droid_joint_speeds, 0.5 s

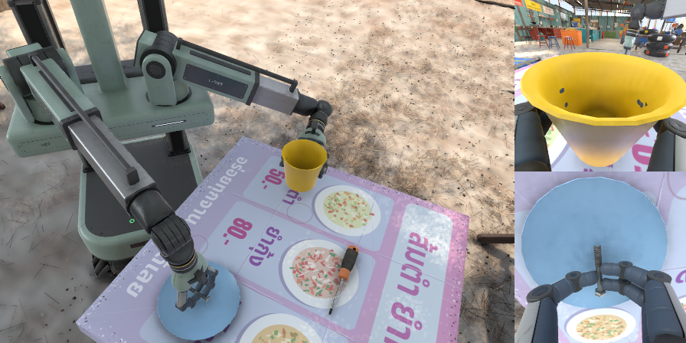R joints -24 84 243 5 -77 -105, 668 132 481, 7 12 -99, -63 78 5, 2, tips 0 -11 129, 12 8 130, -12 8 130. L joints 72 70 123 72 -103 -25, 400 509 558, 78 -59 -20, -61 -79 -1, 103, tips 0 62 145, 12 -59 146, -12 -56 147. Torso joints 287. Camera 1063 130 1278, -67 24 -70, 31 95 2

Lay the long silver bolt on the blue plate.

[0.00, -0.04, 0.005, 0.00, 0.04, 0.00, 1.00, 0.000, 0.000, 0.000, 0.000, 0.000, 0.000, 0.000, 0.000, 0.000, 0.00, 0.00, 0.000, 0.00, 0.00, 0.00, 0.30, 0.000, 0.000, 0.000, 0.000, 0.000, 0.000, 0.000, 0.000, 0.000, 0.000]
